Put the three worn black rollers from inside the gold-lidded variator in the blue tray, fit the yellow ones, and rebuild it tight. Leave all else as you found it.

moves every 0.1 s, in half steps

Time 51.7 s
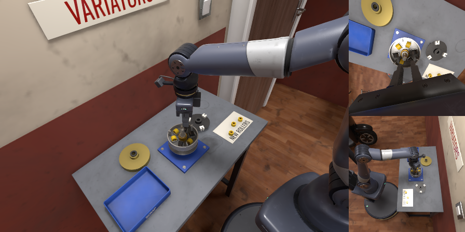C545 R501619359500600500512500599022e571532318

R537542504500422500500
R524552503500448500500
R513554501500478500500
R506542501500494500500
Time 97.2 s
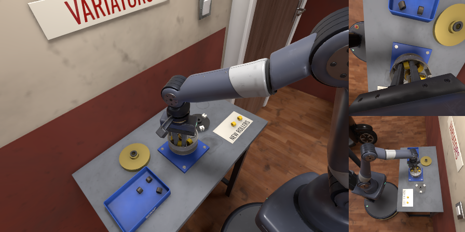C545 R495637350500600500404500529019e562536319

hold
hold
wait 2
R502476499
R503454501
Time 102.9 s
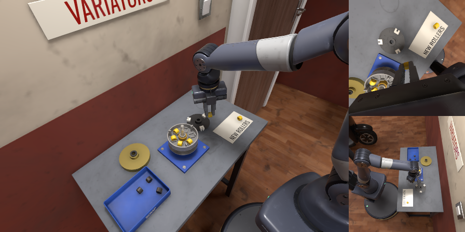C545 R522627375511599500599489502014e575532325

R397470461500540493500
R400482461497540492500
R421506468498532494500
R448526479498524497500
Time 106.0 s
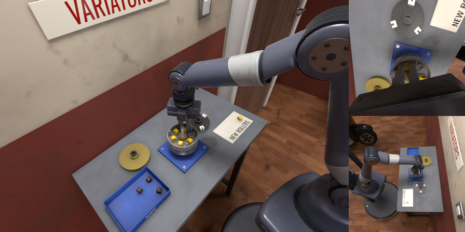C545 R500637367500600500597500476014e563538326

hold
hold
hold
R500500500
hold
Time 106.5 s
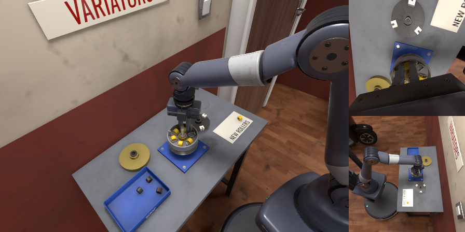C545 R500637367500600500597500476014e563538326

R500500500
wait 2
R502500499500500500510
R502500499500500500505
hold
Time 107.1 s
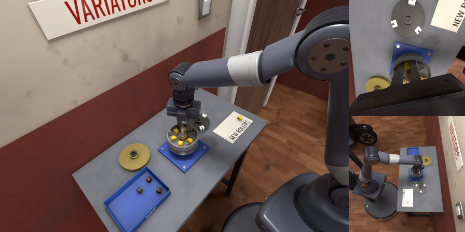C545 R500637367500600500597500476019e562538326

hold
R503498501
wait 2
R503476501
R503454501
R502442499
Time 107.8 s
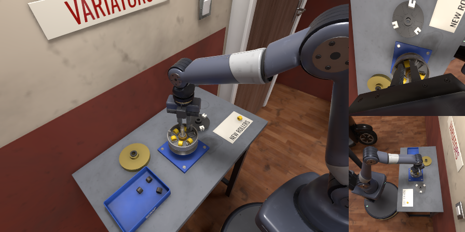C545 R500633367500600500597500476019e564537325

R507444500500498500500
R532448512500488500500
R564460527500478500500
R593486539500468500500
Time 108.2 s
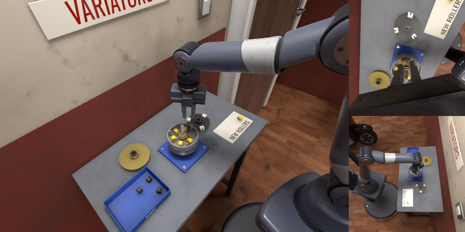C545 R506622370500600500599500485019e571534323

R609512548500464500500
R617528552500464500500
R615536550500464500500
R614542549502462499500
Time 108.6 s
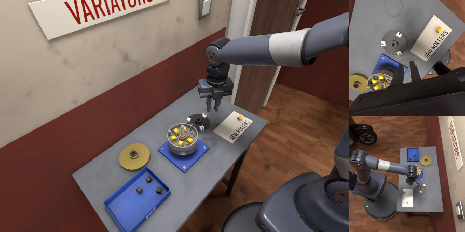C545 R530627381499600499599501512019e581531324

R612546548502462499500
R609550548502462499500
R607556549502464499500
R590556541501468497500
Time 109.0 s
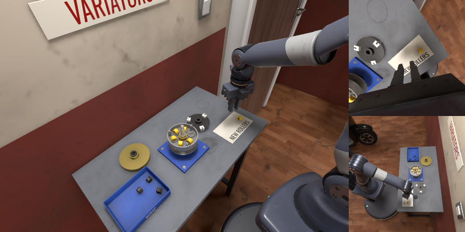C545 R553638392499600500592501539019e587531330

R570552530501472497500
R539532515502484499500
R512510504
hold
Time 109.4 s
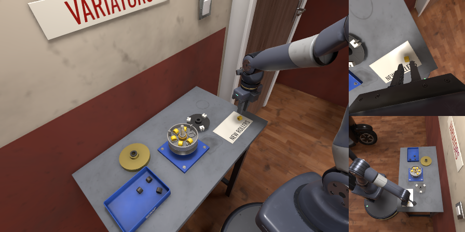C545 R563645396499600500586500550019e588533335

hold
hold
hold
R500524500500502500510
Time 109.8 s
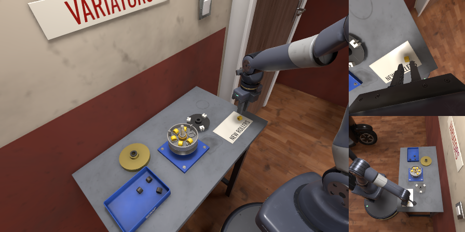C545 R563645396500600500587500550019e588533335

R501548502500506500500
R501550502
R500536500500502500500
R501520497
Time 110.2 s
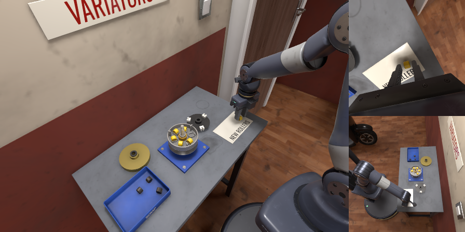C545 R563655396500600500588500548029e586536341

hold
hold
hold
R500498500500500500471
hold
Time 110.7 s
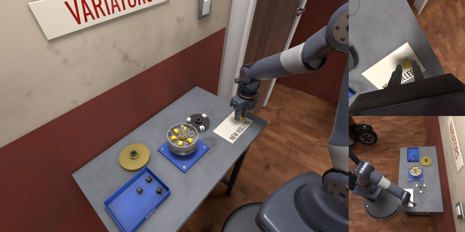C545 R563656396500600500588500548024e586536341

hold
hold
hold
hold
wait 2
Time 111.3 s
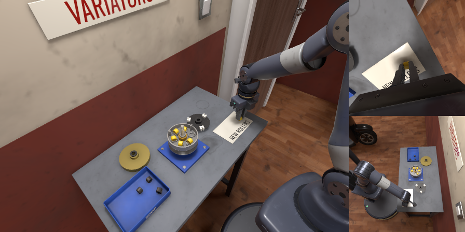C545 R563656396500600500588500548014e586536341

R502484499
R498466497500506500500
R477440484498532504500
R451420470497562507500
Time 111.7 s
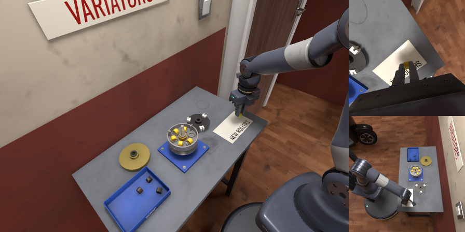C545 R559646394498600499595502532014e587534336

R428418454498576508500
R409426443498584508500
R401438438499584510500
R397444436501586509500
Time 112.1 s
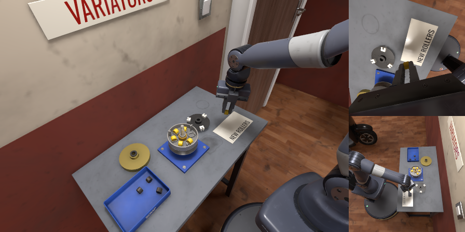C545 R540631382493600502596507471014e587529323

R397452436504586509500
R395460436504586509500
R392470435504586509500
R396484437504584507500
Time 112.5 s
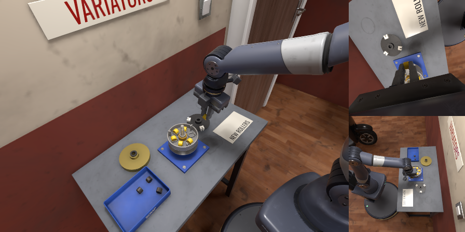C545 R520624369492599510566513426014e583528315

R415508448505576504500
R442528464505558504500
R472526483502534503500
hold
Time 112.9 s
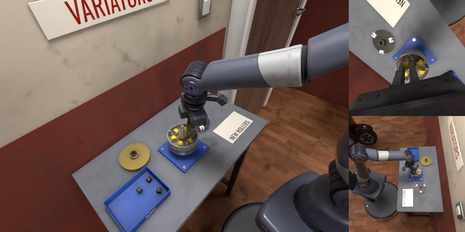C545 R506628361495599517528517406014e575530315

R503500501
hold
hold
R504510499
R506522501
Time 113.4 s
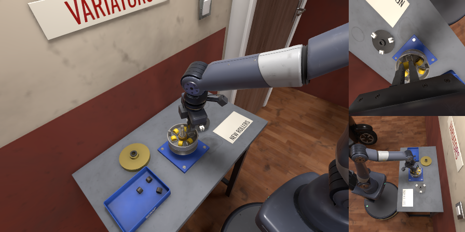C545 R506628361495599516528517406014e574530315

R506528501
R503528501
R503520501
R502512499
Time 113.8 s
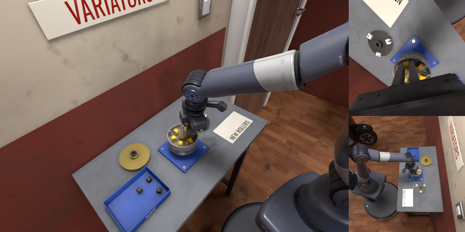C545 R506634361495599516528517406014e572531317

R502508499
R502506499
R504504495498504501500
R503502493496508501500
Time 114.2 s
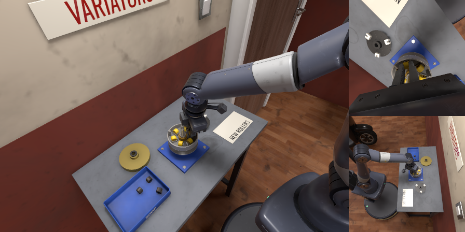C545 R506636361495599516528517405014e572532317

R504504495488508496500
R502504499481506496500
R501504502479504494500
R502504503482500495500
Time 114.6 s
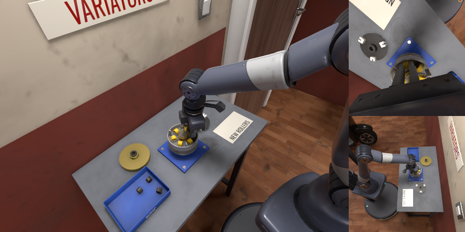C545 R507637360499600505523505403014e569533320

R501502502489500498500
R503500501
hold
hold
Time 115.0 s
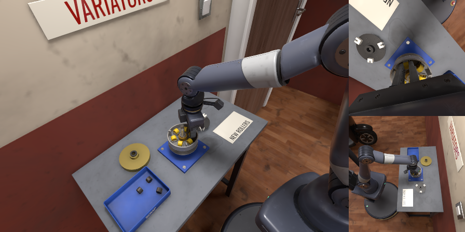C545 R506637360500600500523500403014e568534322

R503500501500500500510
R503500501500500500505
R502498499
hold
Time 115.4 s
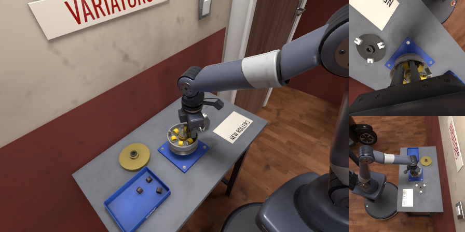C545 R507637360500600500523500403019e568534322

hold
hold
R503468501
R503434501
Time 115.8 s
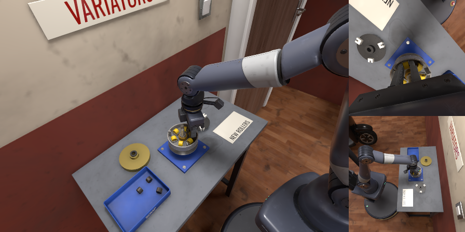C545 R506635360500600500523500403019e569534321

R504416499
R502416499
R502446499
R502480499
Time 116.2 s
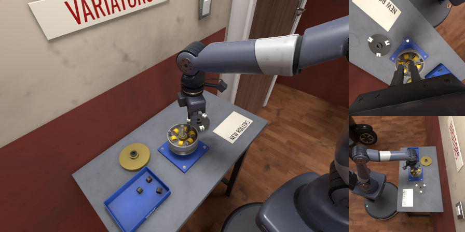C545 R506619360500600500523500403019e574531318

R503498501
hold
R502502503500494500520
R509508521500464500500
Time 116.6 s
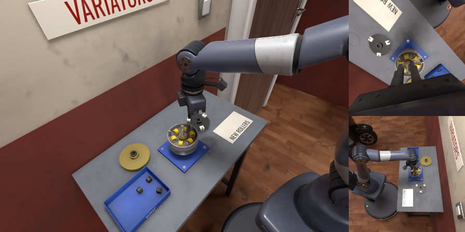C545 R507619361500600500528500404019e574531318

R514516539500430500500
R517520551501410502500
R517524554501402502500
R517526554502400499500
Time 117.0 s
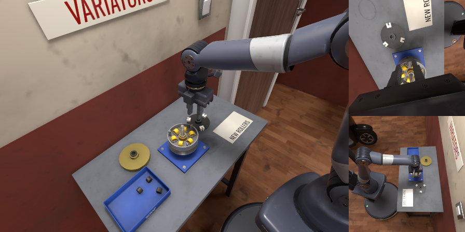C545 R509623370499600500576500435030e572533323

R518528553502398499500
R517530551500398500500
R517534551500396500500
R516536549501396502500
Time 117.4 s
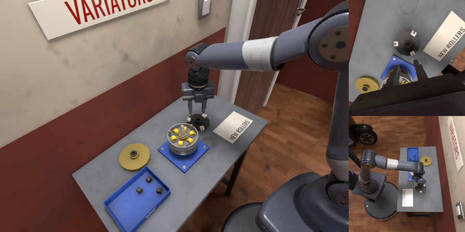C545 R513631383500600499599500515039e570536330

R516538545503400501500
R514544539502400499500
R509548532502402499500
R508548523500408500500
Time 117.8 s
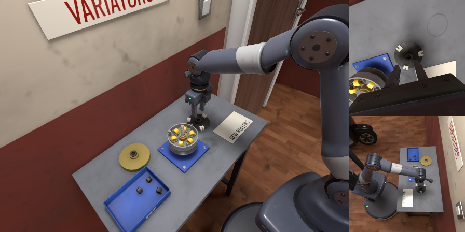C545 R515641391500600500563500578039e567541337

R507544514500420500500
R503526505501452502500
R503508501501482502500
hold
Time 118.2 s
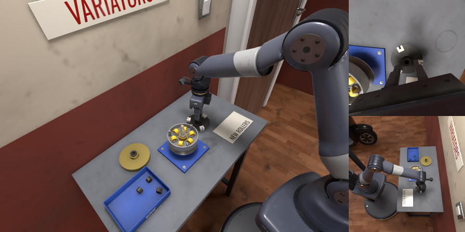C545 R516646393500600500537500593039e565543340

R502498499
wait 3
R501498497
hold
R502498499
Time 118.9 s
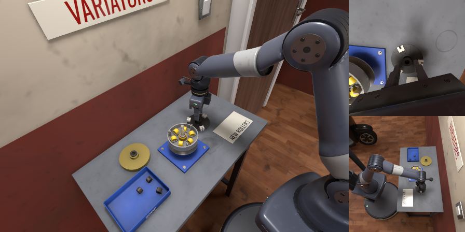C545 R516646392500600500537500593039e565543340

hold
hold
R503520498
R503540498
R502542499
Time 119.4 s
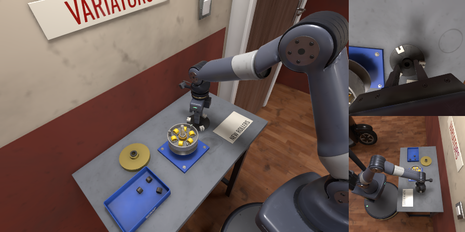C545 R516652392500600500537500593039e564544341

R501528502
R502516499
hold
hold
hold
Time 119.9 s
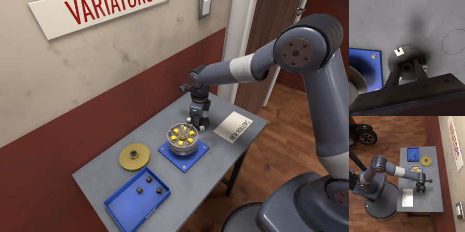C545 R516655392500600500537500593039e563546342

R503498501500500500486
hold
R502498499
hold
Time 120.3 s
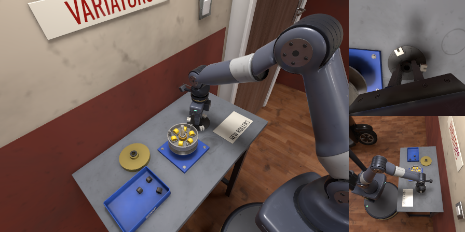C545 R516655392500600500537500593027e563546343

hold
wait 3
R502482499500500500490
R502466499500500500490
R502454499500500500490
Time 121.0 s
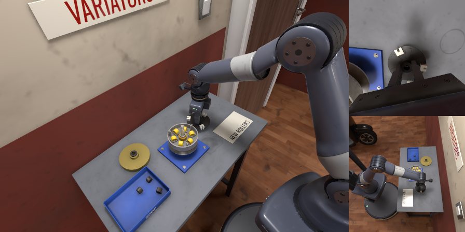C545 R516651392500600500538500593027e564545341

R502448496
R501446494
R500448493
R496446491
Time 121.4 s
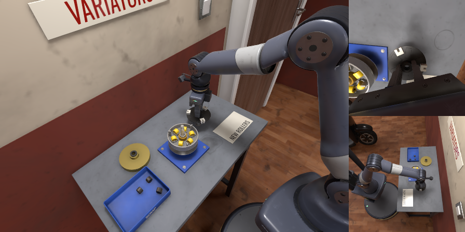C545 R515641391500600500538500593027e567541338

R495446489
R494446484
R494446480
R489446473
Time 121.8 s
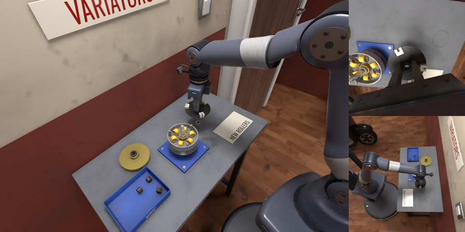C545 R514629388500600500538500593027e569538333

R486448468
R482446462
R476448453
R468454437500502500500
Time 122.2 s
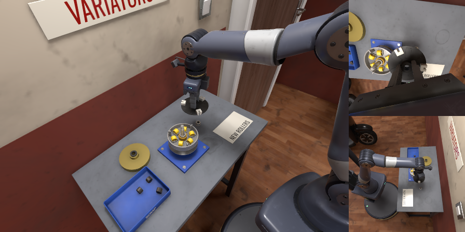C545 R509618380500600500538500593027e571535327

R461460423
R458480415
R460500418
R470518441
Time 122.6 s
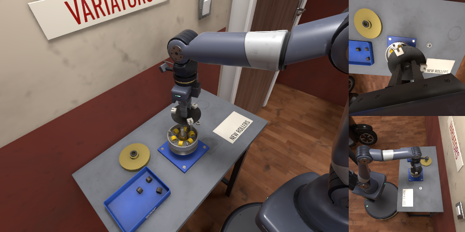C545 R500614363500600500538500592027e570533320

R483530463
R494532484
R499526496
R503520501
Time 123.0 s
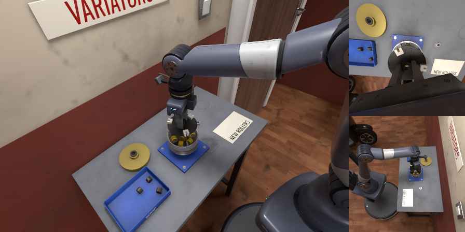C545 R498620358500600500538500592027e568534319

R503518501
hold
hold
R503498501
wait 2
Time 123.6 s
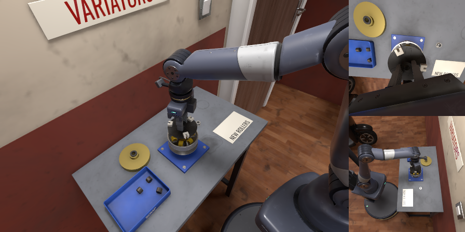C545 R498623358500600500538500592027e567534319

hold
hold
R503498501
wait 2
R503510501500502500500
R504524499
R504530499500502500500
